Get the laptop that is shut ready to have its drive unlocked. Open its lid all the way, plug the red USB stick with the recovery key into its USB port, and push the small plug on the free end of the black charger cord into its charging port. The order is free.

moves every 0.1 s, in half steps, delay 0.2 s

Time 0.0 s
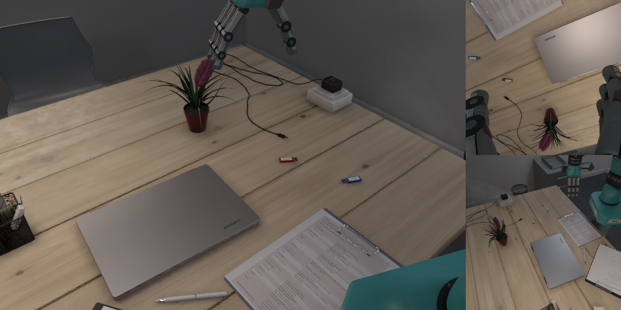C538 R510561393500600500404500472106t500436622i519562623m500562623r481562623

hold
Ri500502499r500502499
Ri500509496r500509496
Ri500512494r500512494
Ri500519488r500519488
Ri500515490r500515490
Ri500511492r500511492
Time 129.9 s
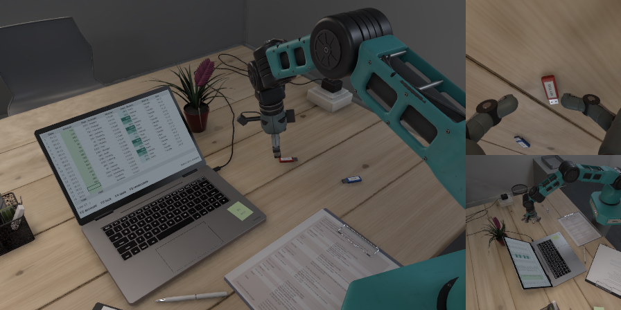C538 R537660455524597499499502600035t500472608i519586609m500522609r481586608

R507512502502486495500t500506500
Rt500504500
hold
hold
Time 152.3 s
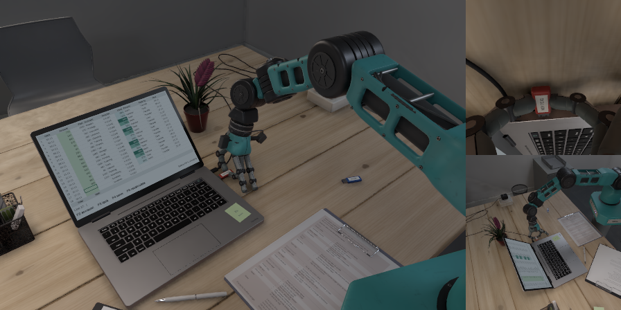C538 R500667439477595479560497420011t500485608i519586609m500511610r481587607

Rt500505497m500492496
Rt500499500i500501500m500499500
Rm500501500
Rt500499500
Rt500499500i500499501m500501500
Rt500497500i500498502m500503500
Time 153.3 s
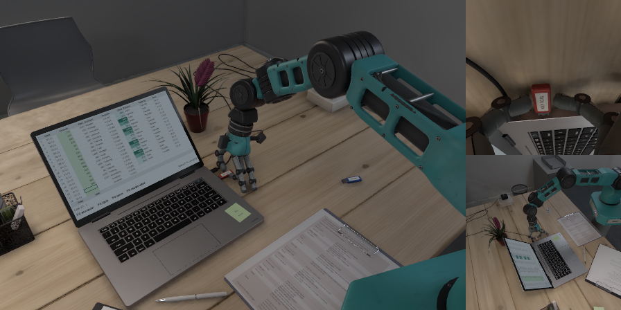C538 R500667439477595478561497421022t500480608i519585610m500517609r481587607

Rt500501500
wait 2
R500498500
R501492502
R505482502
R517468506
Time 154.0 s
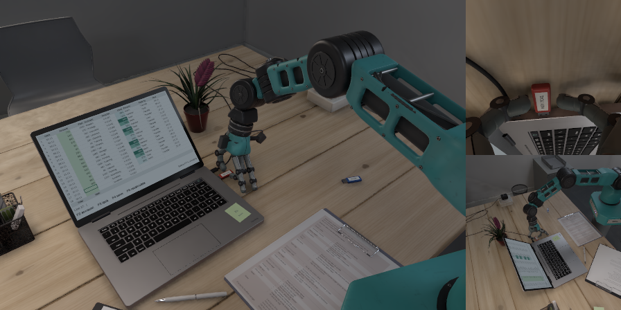C538 R500666439477595478561497421022t500481608i519586609m500518609r481586608

R527460509
R529462508
R523470504
R511484502
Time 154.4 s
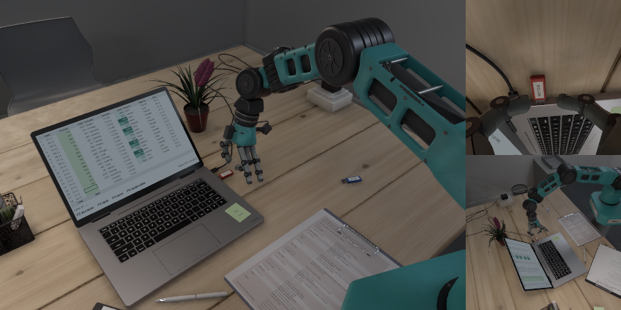C538 R505659441477595479560497420022t500481608i519586609m500518609r481586608

R504494500
hold
hold
hold
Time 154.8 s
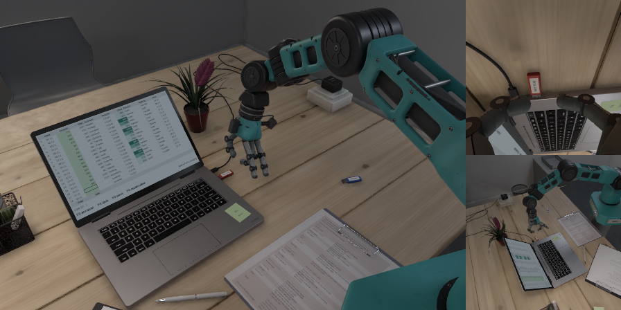C538 R506656441477595478561497421022t500481608i519586609m500518609r481586608

Rt500495505m500505505
Rt500483513m500518513
Rt500468515m500534514
Rt500462509m500538508
Rt500470503
Rt500482498
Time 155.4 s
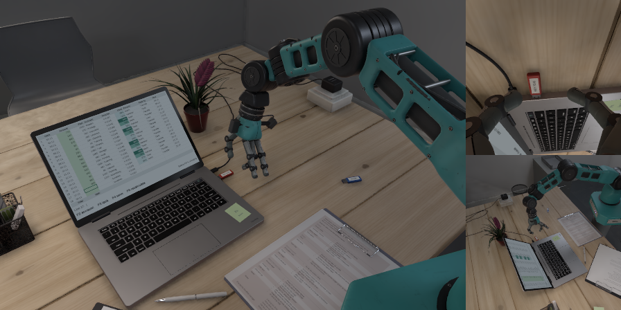C538 R506656441477595478561497421080t500454624i519586609m500550625r481586608

Rm500504499
hold
R500500500500502500500t500500499m500498500
R500500500500512500500t500504500m500495500
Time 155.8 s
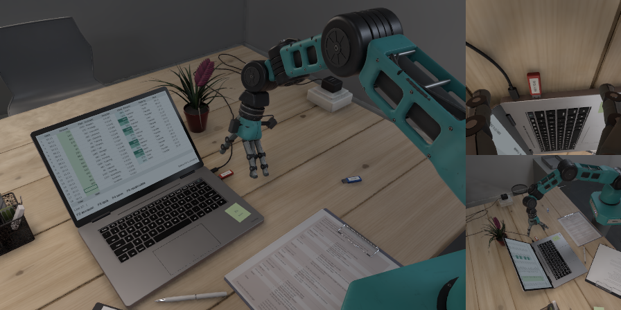C538 R506656441477595478561497421106t500437622i519586609m500562623r481586608

R500500500502528499500t500508500m500492500
R500500500504548499500t500510500m500490500
R501498497505566496500t500511500m500490500
R500498496504574494500t500509500m500489500
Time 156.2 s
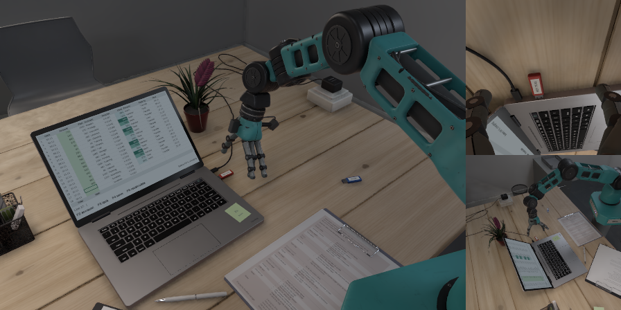C538 R506657441474595485543497410094t500444622i519586609m500554624r481586608

R499498496504576494500t500507500m500496500
R501498497502580495500t500506500m500496500
R501496497502580495500t500502500m500496500
R499496496502580493500t500507501i500497503m500478499r500499501
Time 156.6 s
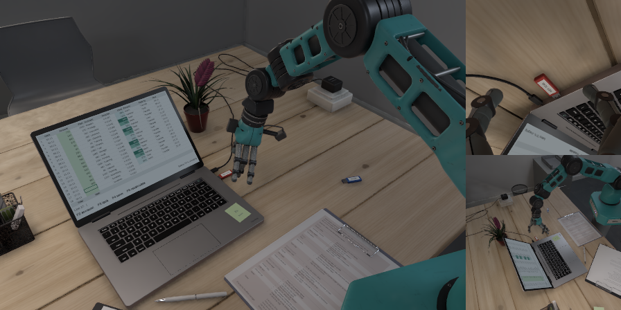C538 R506656441474597501493499400078t500452623i519586609m500545623r481586608

R499498496499580492500t500497499i500501500m500499500r500500501
R499498496499580492500t500500499m500503500
R499498498497578493500t500502499
R499498498496578495500t500503499
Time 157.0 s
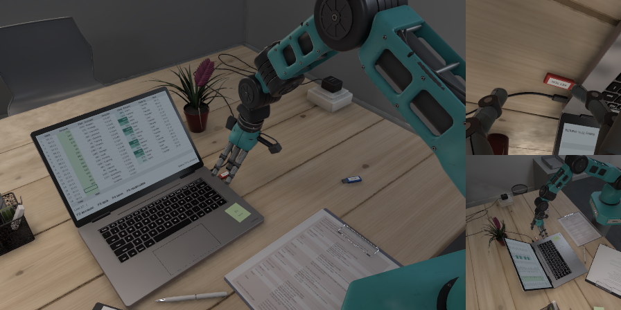C538 R507656440484598515437502422066t500455623i519586609m500536624r481586608

R499498498496580495500
R499498498496580495500
R499498498494580496500
R500498500494578496500
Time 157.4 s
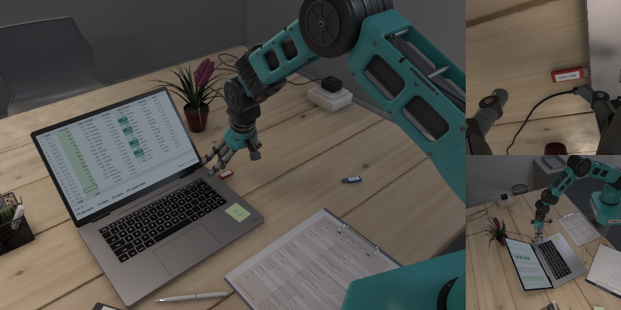C538 R507655440499598518404504471069t500457622i519585610m500541624r481586609

R498498501494578496500
R498498501493580498500
R498500501491580499500
R496502500492578501500
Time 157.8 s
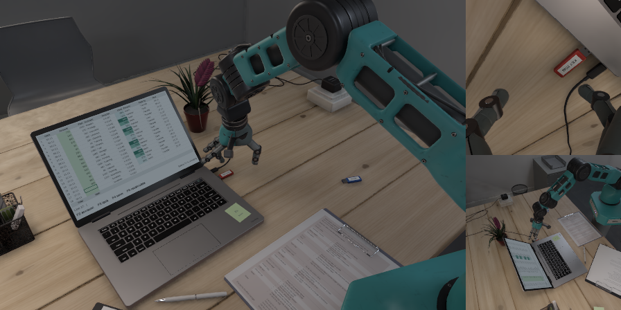C538 R507655440511599510405507530069t500457622i519585610m500542624r481586609

R493504498494578500500
R490504497494580502500
R488506496493580505500
R486506497493580505500
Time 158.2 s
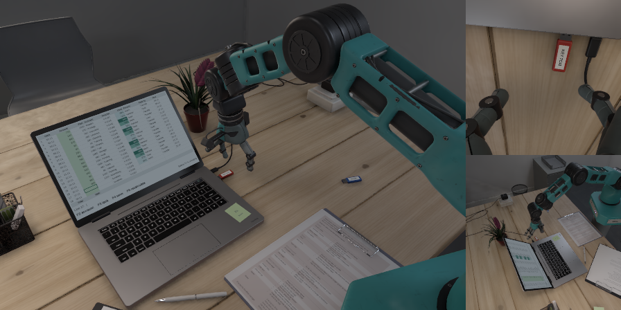C538 R506655439513599498439510578069t500457622i519585610m500542624r481586609

R484508498495578504500
R483508496496580506500
R483510496497580508500
R486510497497580508500
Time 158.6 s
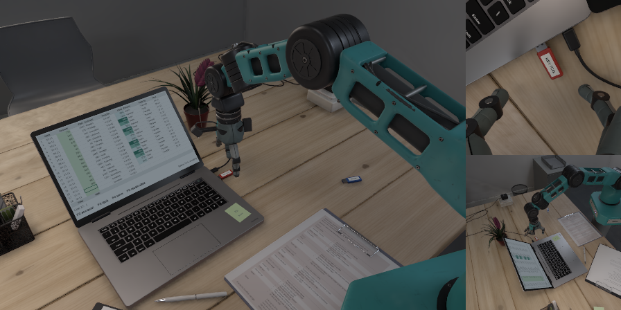C538 R502657438503599488501512599069t500457622i519585610m500542624r481586609

R486508497498580507500
R489506498501576508500
R491506499500570506500
R494506500500554504500
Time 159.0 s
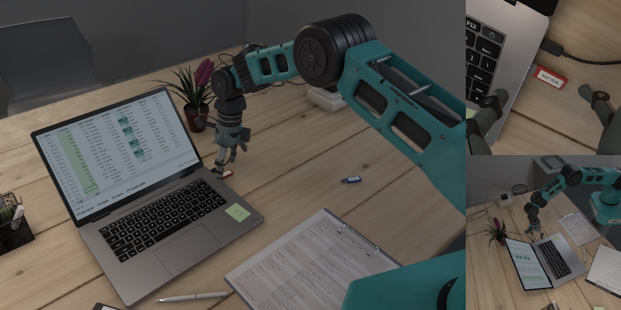C538 R499658438492599488550514586069t500457622i519585610m500542624r481586609

R496504500500536504500
R497502499501518502500
hold
hold
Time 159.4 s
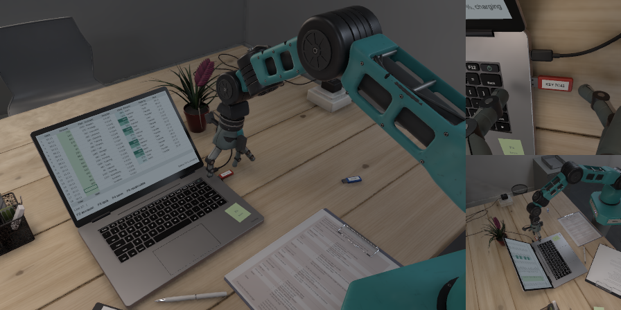C538 R497659438485599492576517563069t500457622i519585610m500542624r481586609

hold
R500506500
R500512500
R500516500
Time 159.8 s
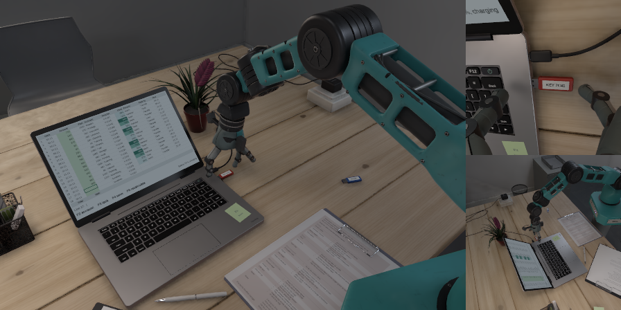C538 R497660438485599493576516562069t500457622i519585610m500542624r481586609

R500514500
R497510499
R497508497
R499510496502500499500
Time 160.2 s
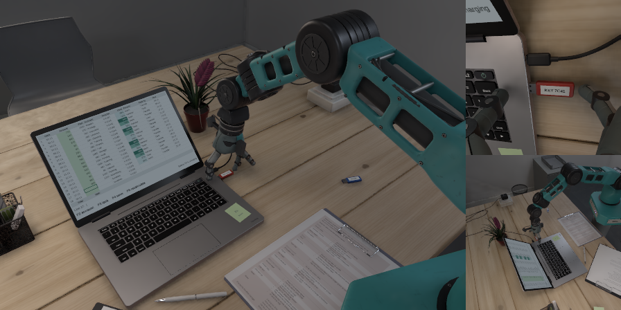C538 R497663437485599493576516562070t500457622i519585610m500542623r481586609

R499514498501500497500
R499518498501500497500
R501520497
R501520497500500500500
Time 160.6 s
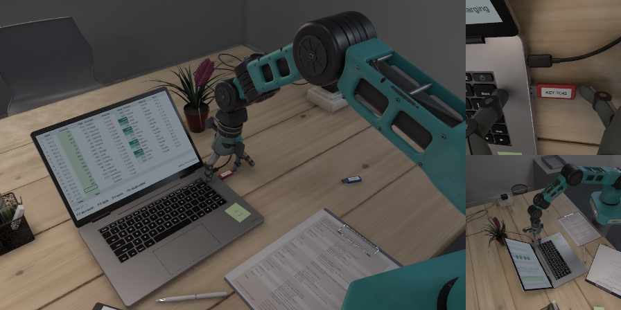C538 R497664437487599495577513563070t500457621i519585610m500542623r481586609

Rt500500501
hold
hold
R499520496t500504501i500501499m500496501
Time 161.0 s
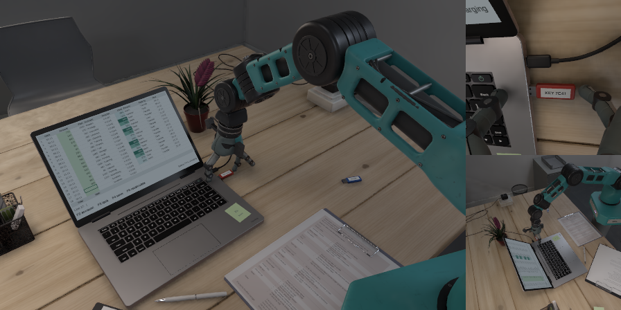C538 R497664437487599495577513563070t500456621i519585610m500541623r481586609

R498520494m500493501
R498522494t500513500i500499501m500480499r500498502
R498522494t500523498i500497502m500465494r500496504
R498522494501500497500t500529495i500495504m500459488r500495504
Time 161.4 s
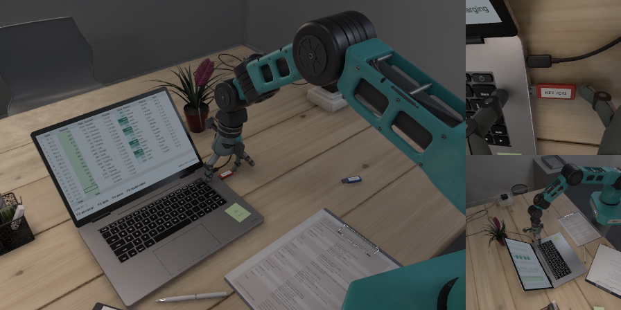C538 R497664437486599494577514563065t500458621i519584610m500537623r481585609

Rt500524497i500495504m500467492r500494505
R498522494t500502501i500505496m500507501r500504497
Rm500510501
Rt500496502m500511501r500504496
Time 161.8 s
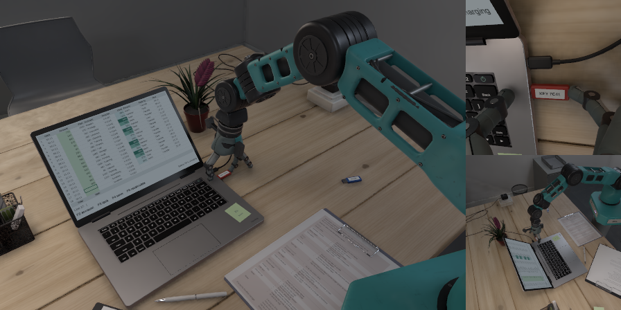C538 R496663437486599494577515563053t500464620i519583612m500533623r481583612

Rt500495502r500503497
Rt500494502m500508500r500503497
Rt500493502r500502498
R500522494
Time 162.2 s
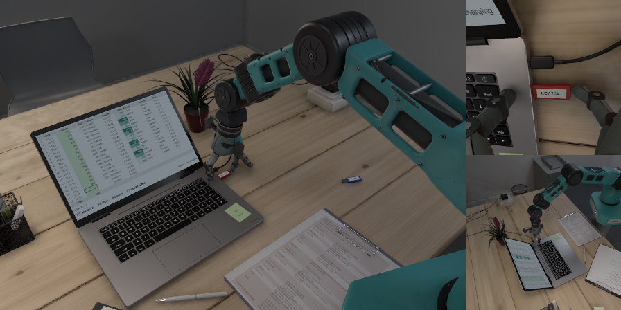C538 R496663437486599494577515563058t500465621i519586609m500538623r481583611

R500516494t500489501m500509499
R499508496t500486500m500512499r500502498
R500498500t500487500m500512499r500502498
R501486502t500489500r500502498
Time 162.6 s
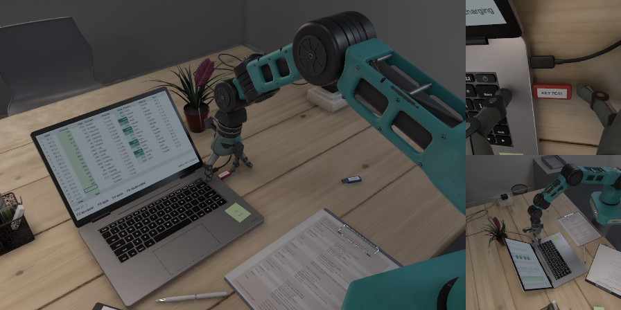C538 R496663437487599494577513563073t500456622i519586609m500544623r481582612

R503470501t500495499m500501500r500502498
R509454501t500503500m500495501r500502498
R524438506t500505500m500494501
R537428513t500505500m500495501
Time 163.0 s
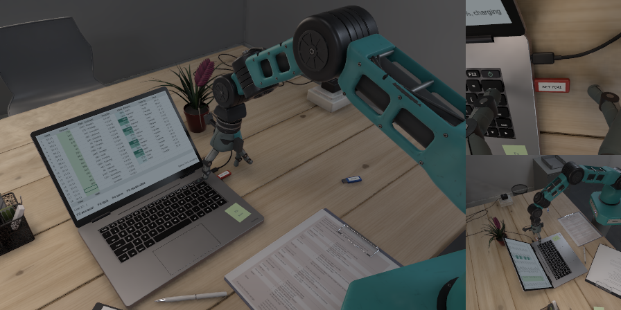C538 R497657437488599495577513563084t500450622i519586609m500549622r481581613

R546428519r500504497
R546434519
R536448516m500499500
R523466510r500503497
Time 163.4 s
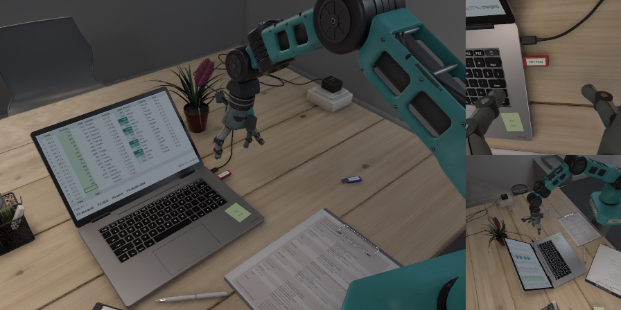C538 R506642441488599495577513563075t500454622i519586609m500544623r481582612

R513484506r500503497
Rr500503497
hold
hold
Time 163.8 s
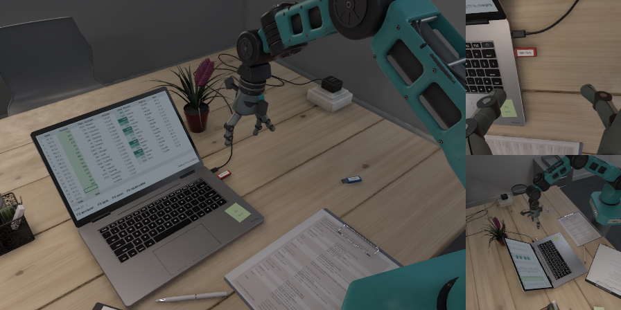C538 R509638442488599495577513563074t500455622i519586609m500544623r481583611

hold
hold
hold
hold
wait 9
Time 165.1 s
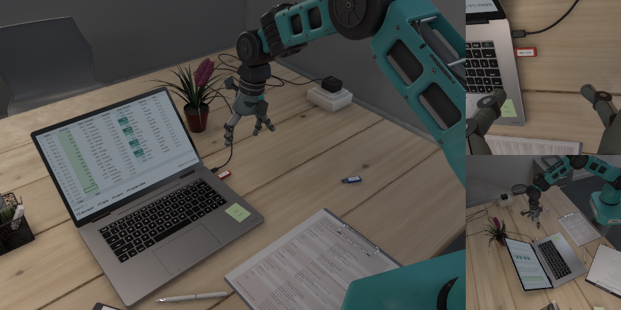C538 R509638442488599495577513563074t500455622i519586609m500544623r481583611

done
